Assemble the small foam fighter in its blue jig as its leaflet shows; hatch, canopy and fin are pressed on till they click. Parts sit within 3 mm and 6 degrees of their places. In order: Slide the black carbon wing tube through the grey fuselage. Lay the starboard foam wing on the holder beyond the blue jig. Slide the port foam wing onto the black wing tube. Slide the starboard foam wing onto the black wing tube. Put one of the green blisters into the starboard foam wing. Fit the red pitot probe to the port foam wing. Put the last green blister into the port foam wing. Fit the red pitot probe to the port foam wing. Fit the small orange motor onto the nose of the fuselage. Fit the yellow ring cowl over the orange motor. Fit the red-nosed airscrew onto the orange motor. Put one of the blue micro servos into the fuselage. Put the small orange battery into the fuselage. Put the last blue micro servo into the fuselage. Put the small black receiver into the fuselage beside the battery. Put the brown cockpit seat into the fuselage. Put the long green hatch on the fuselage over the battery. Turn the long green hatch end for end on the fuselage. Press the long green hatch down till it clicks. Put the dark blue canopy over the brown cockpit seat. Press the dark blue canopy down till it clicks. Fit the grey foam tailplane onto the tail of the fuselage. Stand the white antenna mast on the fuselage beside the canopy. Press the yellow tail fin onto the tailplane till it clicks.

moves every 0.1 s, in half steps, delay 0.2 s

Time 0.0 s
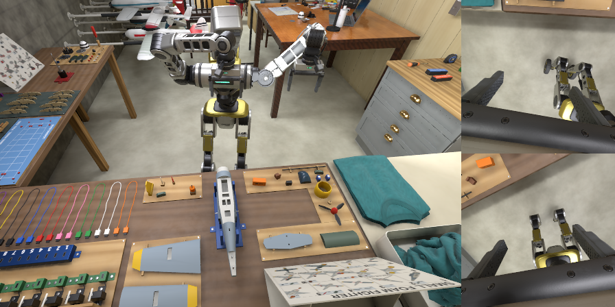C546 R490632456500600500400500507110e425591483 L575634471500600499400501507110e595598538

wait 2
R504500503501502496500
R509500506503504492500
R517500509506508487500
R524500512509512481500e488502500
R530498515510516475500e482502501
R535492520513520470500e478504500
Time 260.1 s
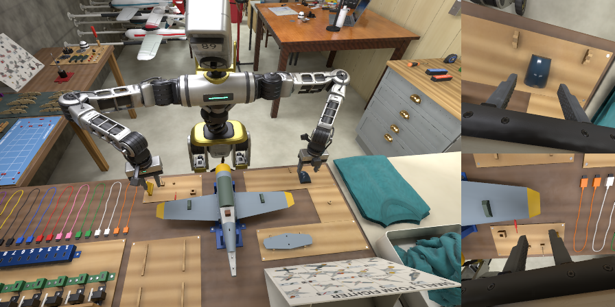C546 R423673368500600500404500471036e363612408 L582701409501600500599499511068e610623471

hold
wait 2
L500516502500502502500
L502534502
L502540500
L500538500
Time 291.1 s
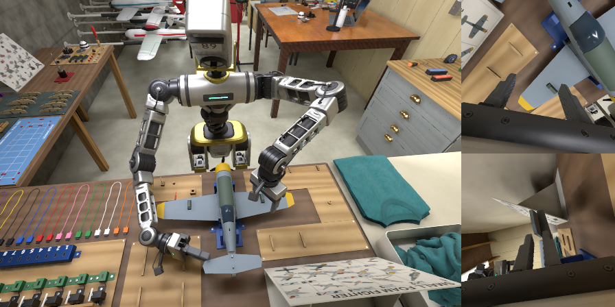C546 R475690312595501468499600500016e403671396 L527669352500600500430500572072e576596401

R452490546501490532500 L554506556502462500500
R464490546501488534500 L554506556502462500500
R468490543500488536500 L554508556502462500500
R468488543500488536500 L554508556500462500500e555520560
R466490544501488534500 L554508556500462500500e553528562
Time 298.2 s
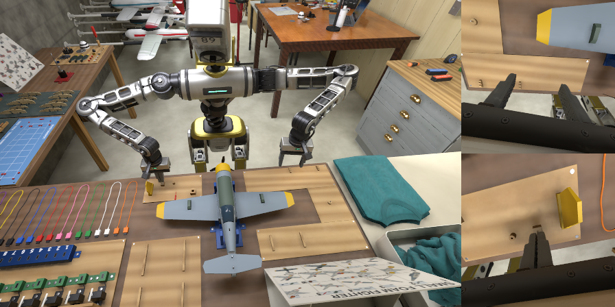C546 R417707400500600500401500489002e355633433 L555673395500600500400500506072e604606447

hold
R500500500500500500505
hold
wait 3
R500484500
R500464498
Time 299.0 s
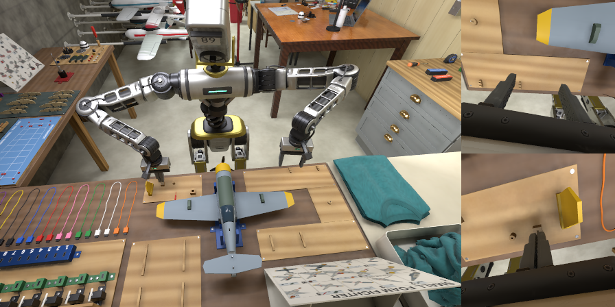C546 R417707400500600500401500489002e355633433 L555673395500600500400500506072e604606447

R504444496
R512432489
R531426473
R550424458e531504431
R560424449
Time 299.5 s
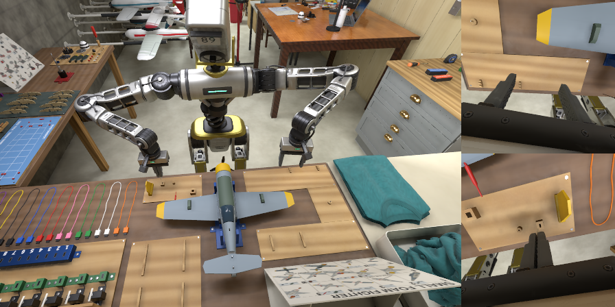C546 R420691397500600500401500490002e356631430 L555673395500600500400500506072e604606446

R562426447
R566436443
R571446439
R575462435
R579476430
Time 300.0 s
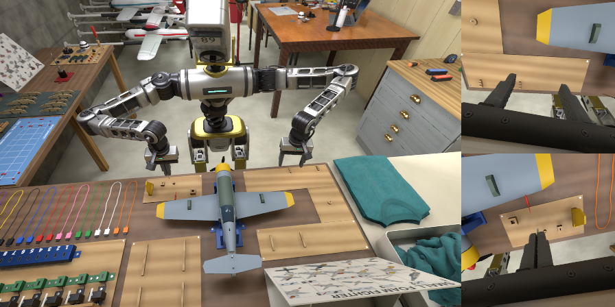C546 R437673382500600501401500490002e371631407 L555673395500600500400500506072e604605446

R583488430e581484436
R583496428e582472444
R583500426
R583502428
R583502428
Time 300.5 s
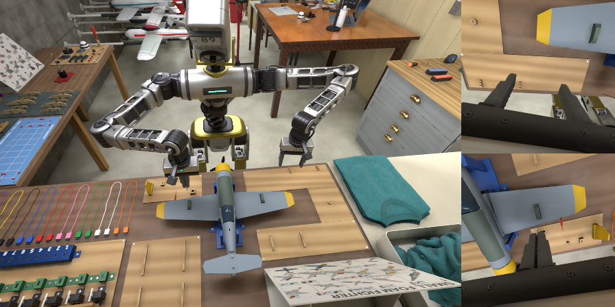C546 R459669363499600501401500490002e394628390 L555673395500600500400500506072e604605446

R583502426
R583502426
R581502428
R571502435
R563502441
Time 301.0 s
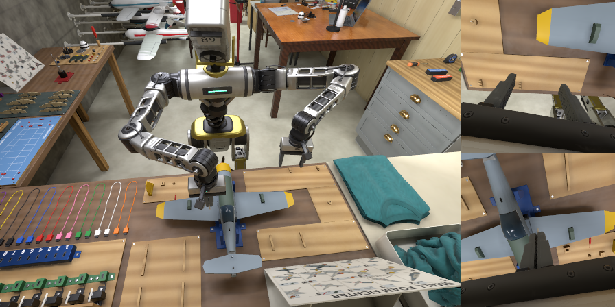C546 R482669344500600502401500490002e423625384 L555673395500600500400500506072e604605446

R554508450
R537528466
R517542479
R503530488
R500510494
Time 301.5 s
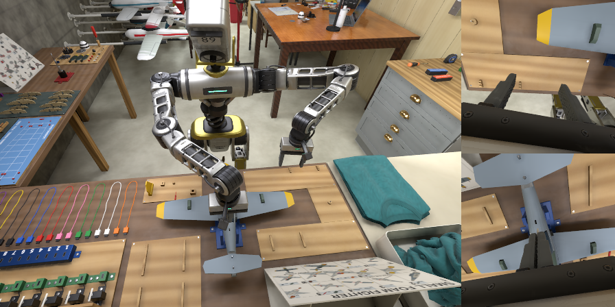C546 R494674333500600501401500490002e446624386 L555673395500600500400500506072e604605446

hold
hold
R498504500492498490500
R498506502481498479500e399518480
R494506504479500473500
R496508508481500473500
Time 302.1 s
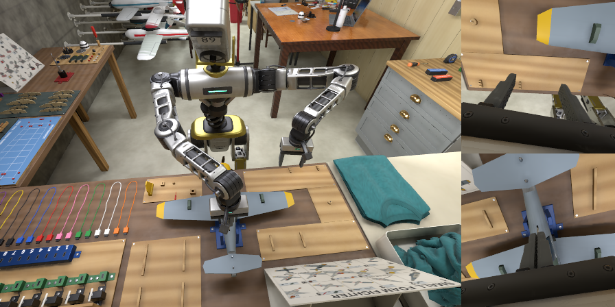C546 R494676333507600493401506488002e436626384 L556673395500600500400500506072e604606447

R498512506485500479500
R498514502487500485500
hold
R500504502
R500500500500498500500
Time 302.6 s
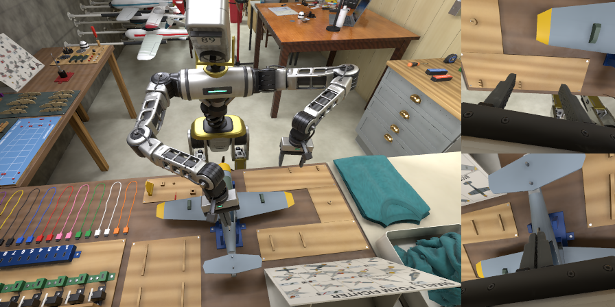C546 R493679334524595480403521487002e420632384 L555673395500600500400500506072e604606447

R500500500
hold
hold
R500502500500502500500
R498504500
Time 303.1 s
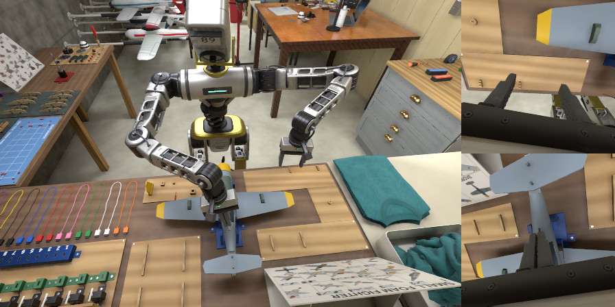C546 R493679334524595480403521486002e420632384 L555673395500600500400500506072e604605446

R496504502500502498500
R496502502502502500500
R498500500506500508500
R504498498511500516500
R504500498515500517500
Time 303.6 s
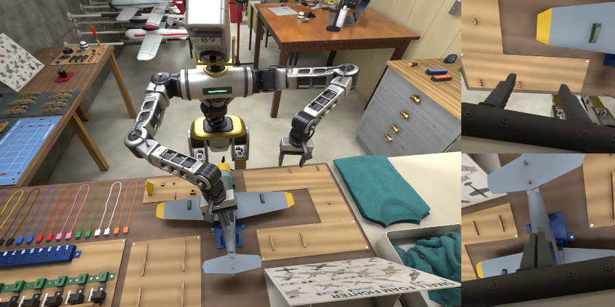C546 R493679334522596482403520488002e421632384 L555673395500600500400500506072e604605446

R504500498515500517500
R504500496513500517500
R506500496513500517500
R506500496513500515500
R504502498511500514500
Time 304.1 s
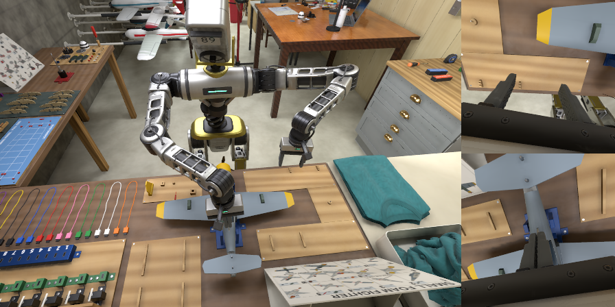C546 R494679333506600495401506489002e437627385 L555673395500600500400500506072e604605446

R502506498
R502508498
R500510498
R500510500
R500510500
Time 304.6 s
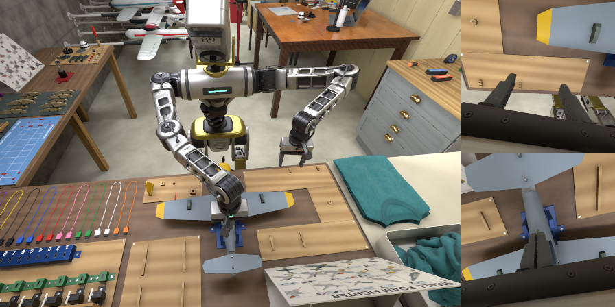C546 R494681333500600500401500489002e447626387 L555673395500600500400500506072e604605446

R500508500
hold
hold
R500500500500500500512
hold
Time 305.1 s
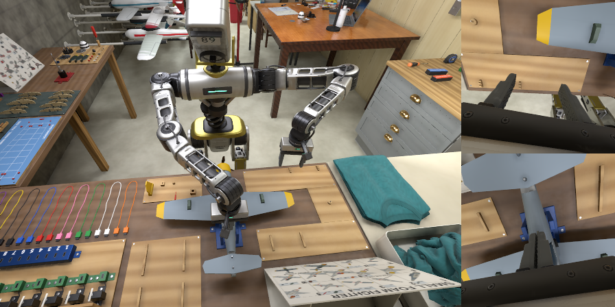C546 R494682333500600500401500490002e446627387 L555673395500600500400500506072e604605446

hold
hold
hold
hold
R500498500
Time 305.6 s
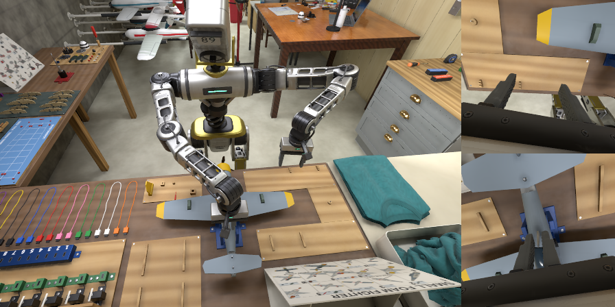C546 R494682333500600500401500490014e446627387 L555673395500600500400500506072e604606447

R500476502
R496448502
R477450513
R453470530
R434488541502500500503
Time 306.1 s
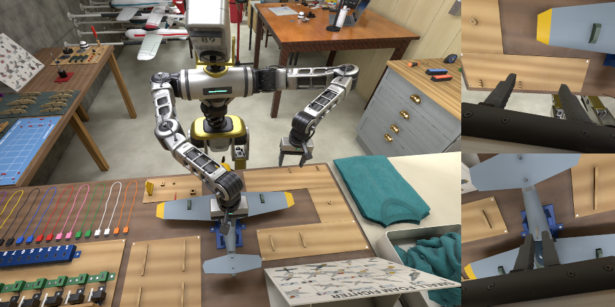C546 R493674334500600499401500489014e442624385 L556673395500600500400500506072e604605447

R422500550e382510495
R414510556
R409514560
R407516560
R409516558
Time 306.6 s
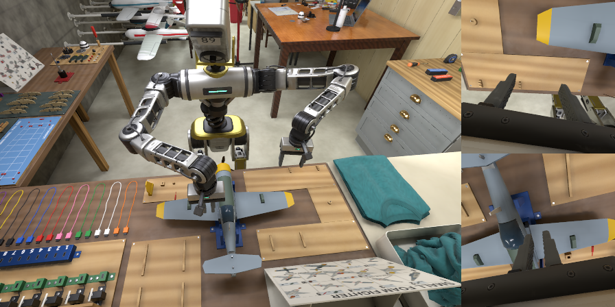C546 R472674347500600499401500489017e411628385 L555673395500600500400500506072e604606447

R409516558502498500504
R409514560
R409516560
R409516558e413496560
R409514558
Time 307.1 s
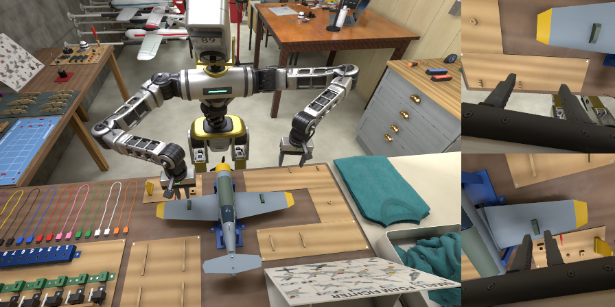C546 R447678363501600499401501489021e384631397 L555673395500600500400500506072e604606447

R409514558
R411514560502500502504
R411514558
R411514558
R411514558
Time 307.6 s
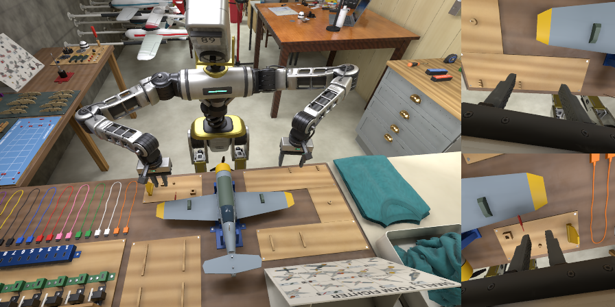C546 R423682379500600500401500488025e362629418 L555673395500600500400500506072e604606447

R418518554
R444532537
R471540517
R488528507
hold
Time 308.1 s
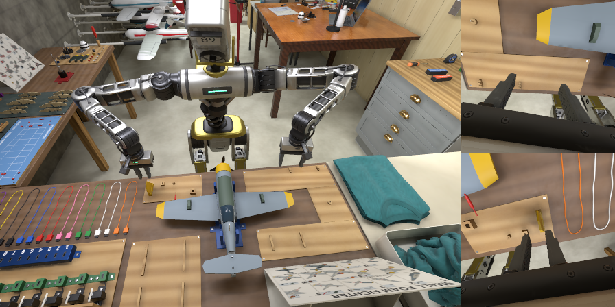C546 R405690390500600500401500488025e353625438 L555673395500600500400500506072e604606447

hold
hold
R502520500
R502540500500498500500
R500548502
R500546502
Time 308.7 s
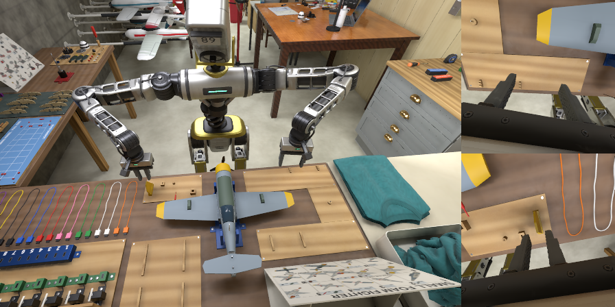C546 R405693390500600500401500488025e353626438 L555673395500600500400500506072e604606447

R500544500
R500540500
R500524500
hold
hold
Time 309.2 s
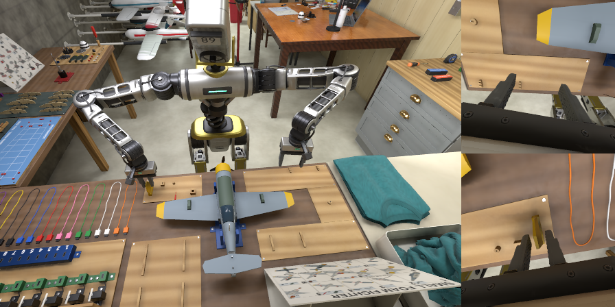C546 R405705391500600501401500488025e354628436 L555673395500600500400500506072e604606447

R500500500500500500475
hold
hold
hold
hold
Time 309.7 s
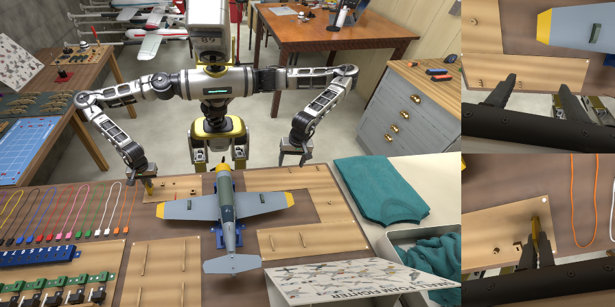C546 R405705391500600500401500488005e354628436 L555673395500600500400500506072e604606447

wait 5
R500486500
R500470498
R502452496
R510440492
R525432473500502500500
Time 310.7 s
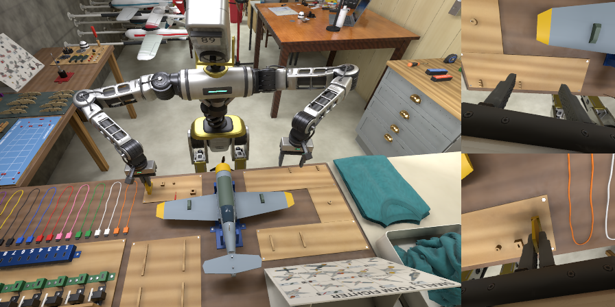C546 R405699390500600500401500488005e353627437 L555673395500600500400500506072e604606447

R540430454500504500500
R546430446500506500500e527504433
R549434442e533494426
R555444437500504500500e542496420
R559456431500506500500e552504418
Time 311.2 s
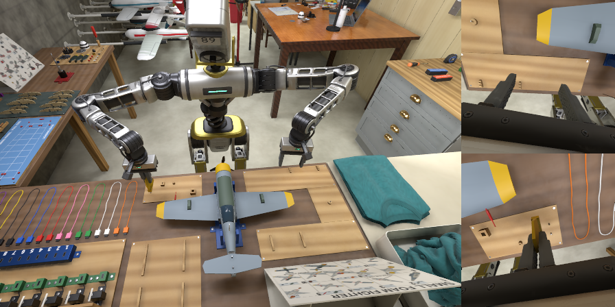C546 R415680379500600500400500491005e359627424 L555673395500600500400500506072e604606446

R563470427500506500500e560508419
R565482425500506500500e567504423
R567492423498506500500e571500429
R567496423498506500500
R567500423498506500500
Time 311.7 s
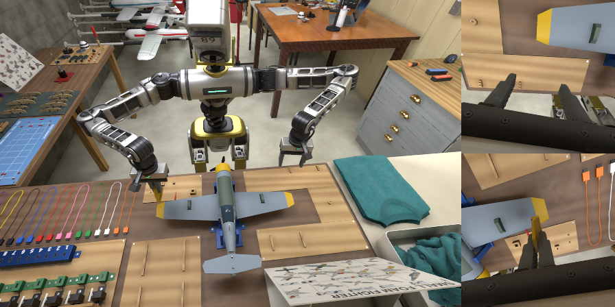C546 R434673357500600501400500497005e376628402 L555673395500600500400500506072e604606446

R565502423498506500500
R565502423498506500500
R567500423498506500500
R567500421498506500500
R565502423498506500500
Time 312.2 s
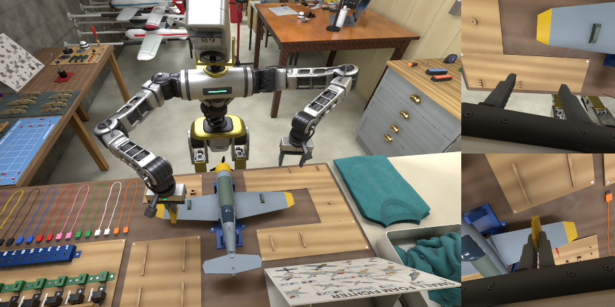C546 R450672338500600501400500502005e399627388 L555673395500600500400500506072e604606447

R555502433498504500500
R542500448498504500500
R521500469
R505502488
hold
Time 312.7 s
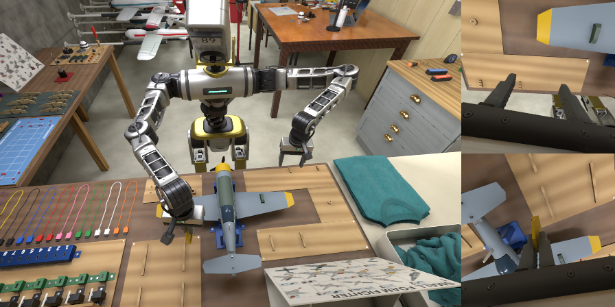C546 R463672324500600501400500507005e425624383 L556673395500600500400500506072e604606447

hold
hold
hold
B504500505
B514500519
R502502498 B526501537
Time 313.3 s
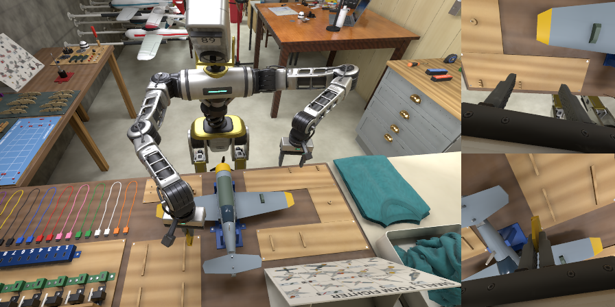C546 R463673323500600501400500506005e425624383 L555673395500600500400500506072e604606447

B535502549
R506502498 L504502498 B536502551
B530501542
R498498502 B517500525
hold
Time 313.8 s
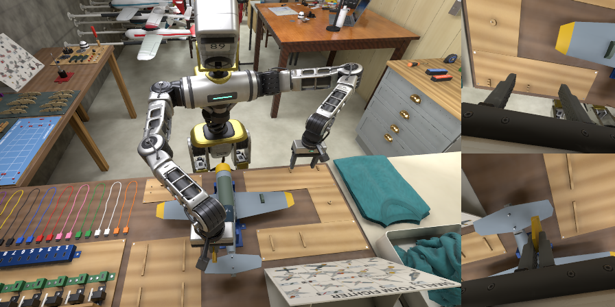C546 R490673307499600501400500491005e444624360 L570673392500600500400500491072e611606451

R494498501 L496498501
R496498501
hold
hold
hold
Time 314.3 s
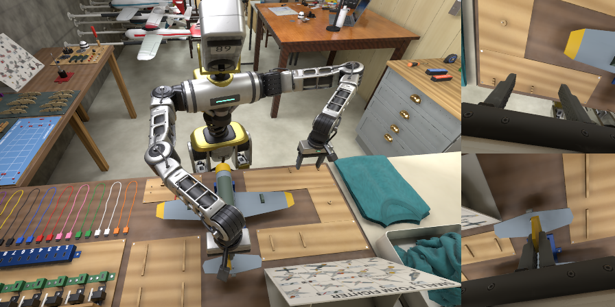C546 R494673305500600500401500489005e445624358 L572673392500600500401500489072e611606452

hold
R494480497 L462502495500512500492
R489468494 L425504488500522500482
R489488494 L401502485500530500500
R494520499 L393502484500532500489e462470410
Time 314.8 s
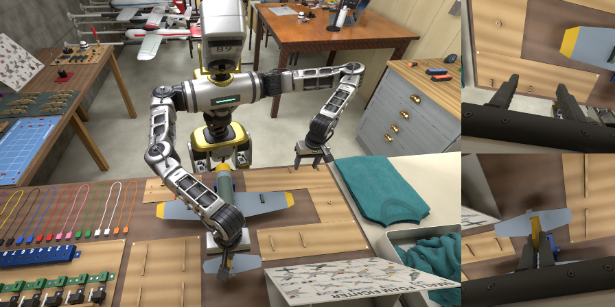C546 R493669305500600500401500489005e445622358 L564673391500600500400500497054e609604445

R498524500 L391504483500532500500e450470405
L391506483500534500490e442478405
L389504485500534502500e434486408
L391504485500532502490e427490414
L391504483500532502500e422494419
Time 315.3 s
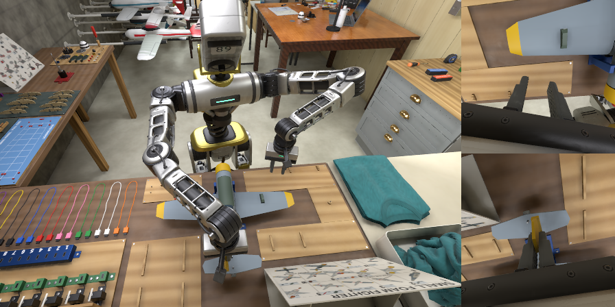C546 R492672305500600501401500489005e444624358 L535674387501600500404501528033e595597420

L391504481500534502489e417500426
L391504483500534502500
L391504485500534500494
L391504483498532500500
L397508484498530502495e409514458
